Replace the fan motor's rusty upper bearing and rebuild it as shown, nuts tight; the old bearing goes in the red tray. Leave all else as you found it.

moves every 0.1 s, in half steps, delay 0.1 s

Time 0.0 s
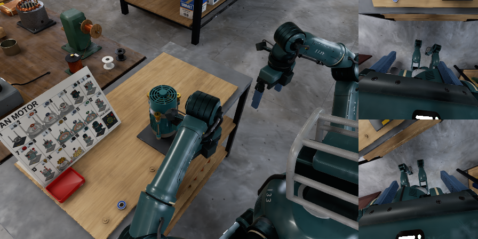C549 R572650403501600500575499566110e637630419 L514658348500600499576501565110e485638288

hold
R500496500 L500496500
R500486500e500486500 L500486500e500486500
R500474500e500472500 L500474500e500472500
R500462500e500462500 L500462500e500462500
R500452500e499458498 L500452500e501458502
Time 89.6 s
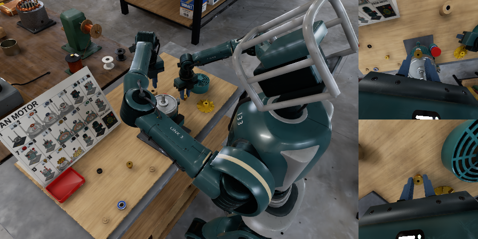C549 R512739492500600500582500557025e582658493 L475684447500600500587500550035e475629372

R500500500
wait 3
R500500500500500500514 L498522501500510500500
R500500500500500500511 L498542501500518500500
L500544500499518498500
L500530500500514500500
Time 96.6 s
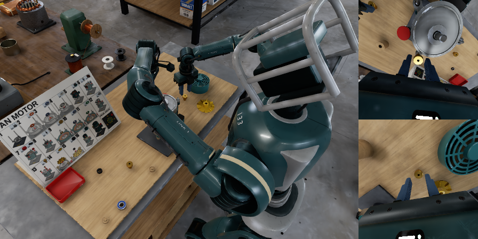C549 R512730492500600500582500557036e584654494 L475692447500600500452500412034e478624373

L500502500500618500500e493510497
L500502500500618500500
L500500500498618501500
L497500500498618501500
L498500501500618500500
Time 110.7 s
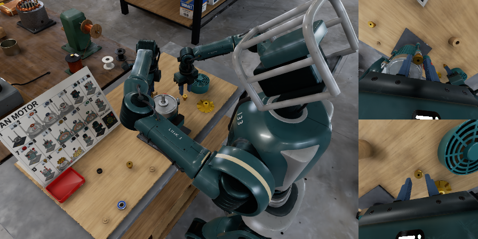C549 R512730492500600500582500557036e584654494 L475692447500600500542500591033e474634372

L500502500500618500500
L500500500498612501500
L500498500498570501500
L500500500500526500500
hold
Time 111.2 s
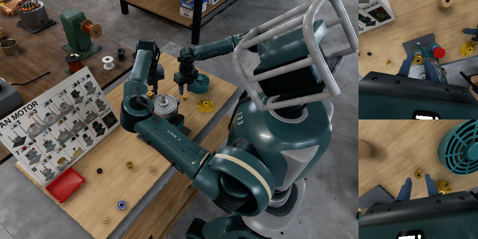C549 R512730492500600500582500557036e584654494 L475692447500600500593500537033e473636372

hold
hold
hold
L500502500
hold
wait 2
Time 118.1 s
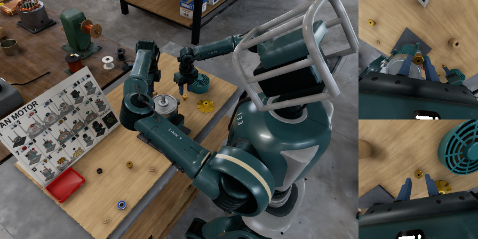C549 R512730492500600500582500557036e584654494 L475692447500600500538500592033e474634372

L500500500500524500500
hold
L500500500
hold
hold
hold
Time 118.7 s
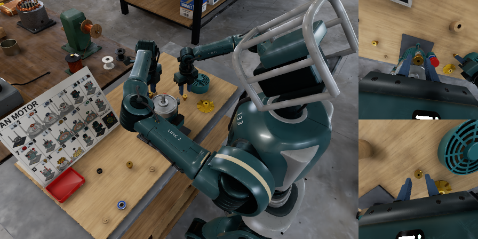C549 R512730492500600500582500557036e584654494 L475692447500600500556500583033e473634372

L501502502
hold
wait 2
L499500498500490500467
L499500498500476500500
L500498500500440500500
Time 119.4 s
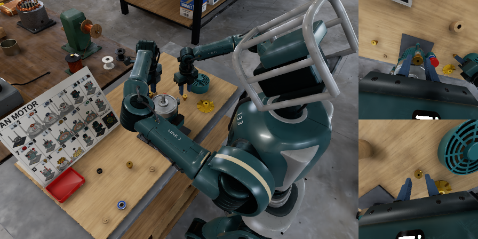C549 R512730492500600500582500557036e584654494 L475692447500600500551500586029e473634372

L500498500500404500500
L500498500502388499500e503482498
L500498500502386499500
L500498500500386500500
L500498500500386500500
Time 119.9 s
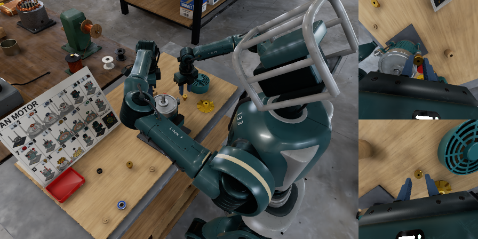C549 R512730492500600500582500557036e584654494 L475692447500600500465500594024e475631372

L500498500502384499500
L500498500503384500500
L500498500500386500500
L502498499500384500500
L502498499501384502500
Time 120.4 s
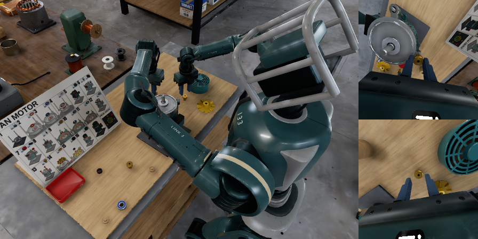C549 R512730492500600500582500557036e584654494 L475692447500600499401500514024e475629372

L502498499502386499500
L502498499502386499500e507480500
L502498499502384499500
L502498499502384499500
L502498499502386499500
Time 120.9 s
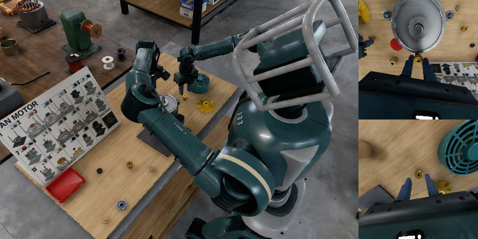C549 R512730492500600500582500557036e584654494 L474692447500600500440500420024e477625373

L502498499502386499500
L502498499502386499500
L502496499502384499500
L502496499502384499500
L500496500502386499500
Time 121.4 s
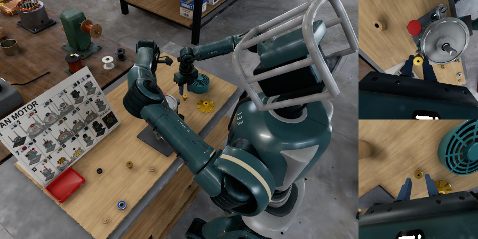C549 R512730492500600500582500557036e584654494 L475692447500600499541499409024e479621373

L500500500502394499500e515480504
L500496500502432499500
L500492500500476500500
L500494500
L500498500500500500500
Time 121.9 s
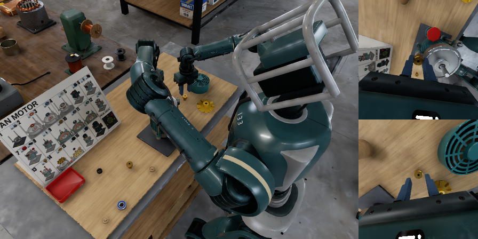C549 R512730492500600500582500557036e584654494 L475691447500600500586500450024e482618374

hold
hold
hold
R499468498500498500516 L500478500
R498436494500496500500 L499454498500504500500
R493414483500494500500 L490440485500518500500
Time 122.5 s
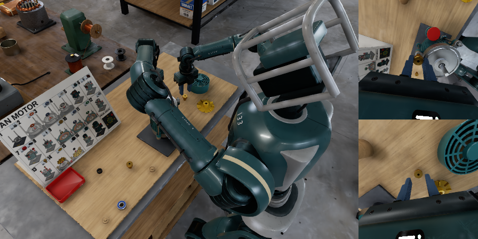C549 R512726492500600500582500558043e585651495 L474688447500600500586500449024e482616373

R488408469500490500500 L476446470500536500500
R482406461500488500500 L453472448500554500500
R480408455500488500500 L434500429498566501500
R479408454500490500500 L427524419498570501500
R479410454499490498500e472454488 L430540422498572501500
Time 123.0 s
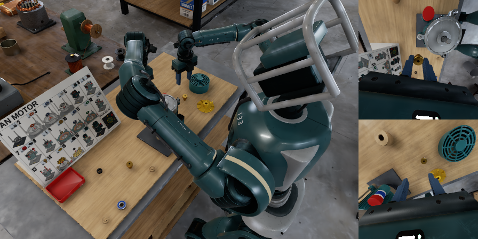C549 R508701483500600500576500565052e582642494 L463680435500600500556500417024e473614358

R478414449499488498500 L436556431498572501500
R475420441500488500500 L442570436498570501500
R470430430500488500500 L448580444500570500500
R465444424500488500500 L455588451500572500500
R461460415500490500500 L457594454498572501500
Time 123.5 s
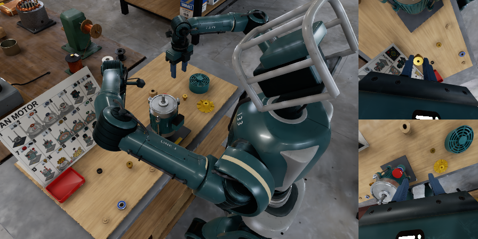C549 R501680467500600500568500573052e571632488 L447698417500600500493500400024e462626345

R462476409498490501500 L459594456498572501500
R460492406498488501500 L462596461500570500500e485548479
R459502409500488500500 L468598466501570502500
R465506420500490500500 L477598477500566503500
R475506437500494500500 L488592487498558501500
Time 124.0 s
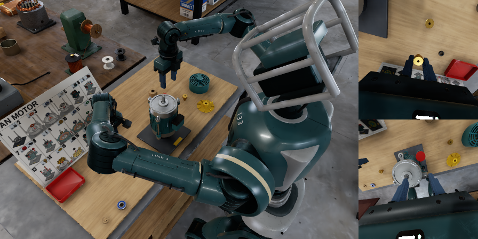C549 R491676443500600500560500580052e555629478 L438724407500600500434500425024e458641341

R486502466498496501500 L496566498500534500500
L498542501501512502500
L500526500
L500522500500500500500
L500512500
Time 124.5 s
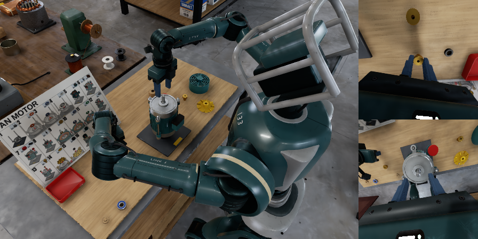C549 R488676436500600500559500581052e552629476 L437738406500600500419500441024e458647342

hold
hold
R500528500 L502502499500500500515
R502552499 L500502500500500500511
R502562499
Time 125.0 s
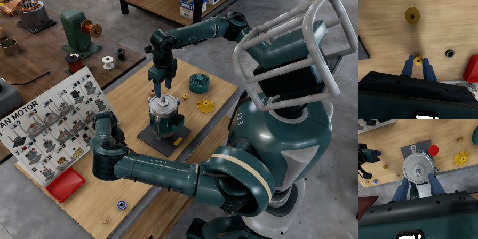C549 R488678436499600500559501581052e552630476 L437740406500600500419500441027e458648343

R500556500e497518502
R500544500
R500530500 L500496500
R500516500 L500480500
L502464499
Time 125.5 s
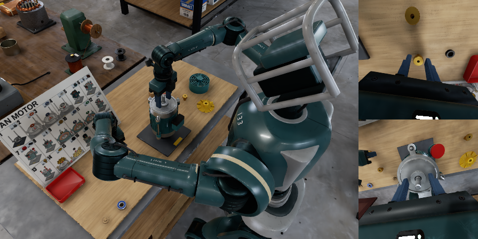C549 R489692436500600500559500581052e552635478 L437740406500600500419500441035e458648343

L502458499
L500464500
L500480500
hold
hold
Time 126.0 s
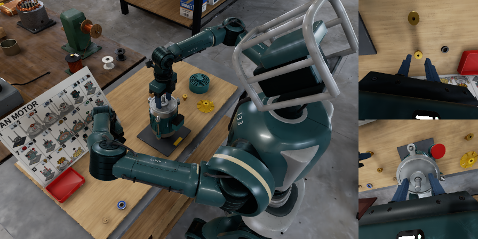C549 R489692436500600500559501581052e552636478 L437731406499600500419500441035e458644340

hold
R500500500502500499460
R500500500502500499460
R500500500500500500460
R500500500500500500460
hold
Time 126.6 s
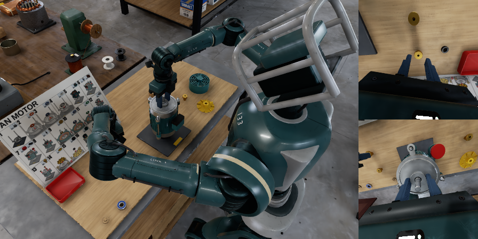C549 R489692436500600500559500581040e551635477 L437731406500600500419500441035e458644340

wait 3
R500494500
R500490500
R500490500
L500498500
hold
hold
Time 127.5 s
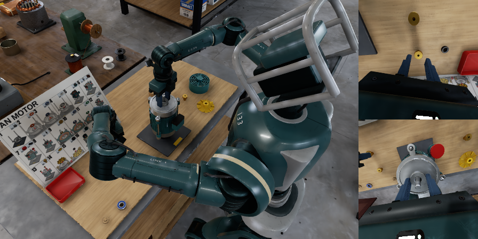C549 R489691436500600500559500581040e551635477 L437731406500600500419500441035e458644340

R500476500 L500500500500500500489
R500454500 L500494500500502500500
R499442498 L503468500500512500500
R502444499 L507438503500526500500
R500446500 L517416510500554500500
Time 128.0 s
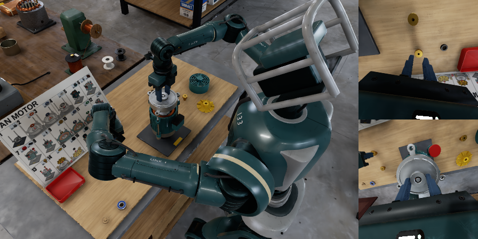C549 R488682436500600500559500581040e552631477 L437726406500600500416500446024e458642340

R500446500 L528408515499582498500
R502442503 L535406522497594500500e509454499
R510442510 L540408525498596501500e511454505
R531460537 L546408526500598500500e510460507
R554478562 L545410525500598500500
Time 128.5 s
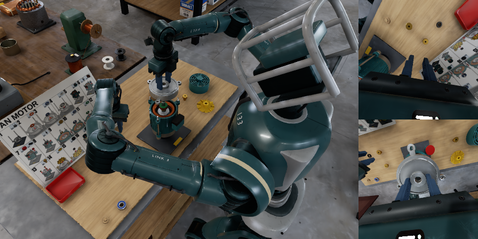C549 R491667440500600501558500581040e555624477 L447699412500600500405500530024e460629339

R566492578 L548414530498596501500
R569496583 L556420534497596500500
R571500582 L564430538499596498500
R570500580e586514537 L572444542500596500500
R570500580e584508528 L581460548500596500500
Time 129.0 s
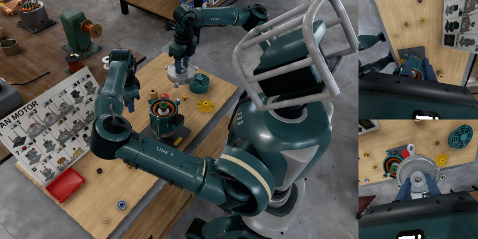C549 R508666459500600500558500581040e573627488 L460681420500600500455500590024e463623343

R570500580 L586476552498596501500
R571500582 L587492553498596501500e525496559
R567500580 L586504552500592500500e526502560
R559500569 L573506544499580498500
R546500553 L556506534500564500500
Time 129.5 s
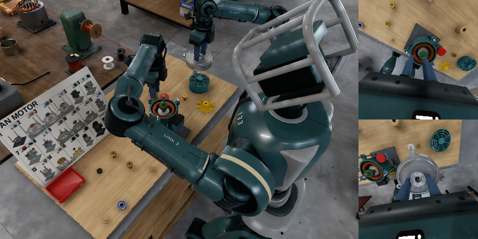C549 R527667482500600500558500581040e599632494 L485677434500600500546500589024e470622360

R525498529 L531504520500536500500
R507498510 L512502506
hold
hold
L499524498
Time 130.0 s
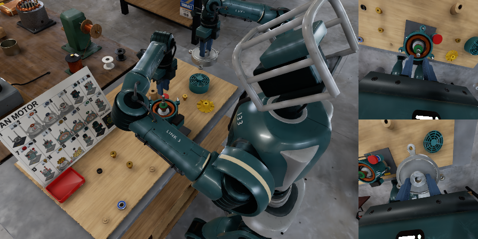C549 R530667486500600500558500581040e602633495 L489677437500600500559500580024e471623364

L499550498
L497562500
L497560500
L500552500
L500540500
